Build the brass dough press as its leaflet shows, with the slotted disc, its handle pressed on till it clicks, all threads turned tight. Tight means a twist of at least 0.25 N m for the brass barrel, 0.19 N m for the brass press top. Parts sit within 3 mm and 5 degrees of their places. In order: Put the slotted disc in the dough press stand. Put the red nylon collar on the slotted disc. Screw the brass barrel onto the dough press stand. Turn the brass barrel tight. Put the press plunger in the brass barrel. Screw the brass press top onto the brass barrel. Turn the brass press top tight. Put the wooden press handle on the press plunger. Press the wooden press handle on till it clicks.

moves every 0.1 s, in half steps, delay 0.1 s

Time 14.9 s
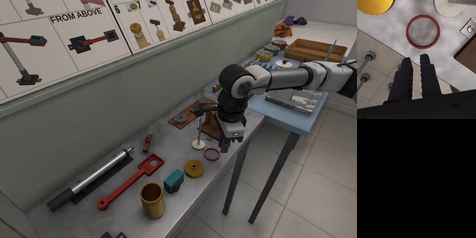C540 R535616351500600500486500599012e623567371

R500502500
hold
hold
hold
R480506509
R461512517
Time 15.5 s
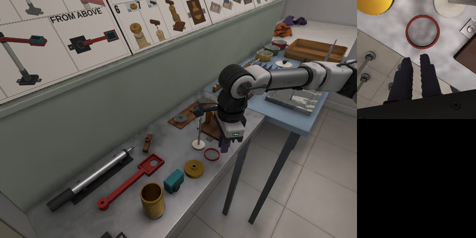C540 R534616352500600500486500599012e622567371

R461530517
R475546512e476528497
R489548504
R496538500
R500520500
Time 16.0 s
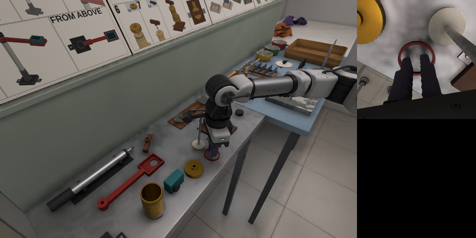C540 R528626354500600500486500599012e617572371

hold
hold
R500500500500502500528
R500500500500504500500
R500500500500504500500
hold
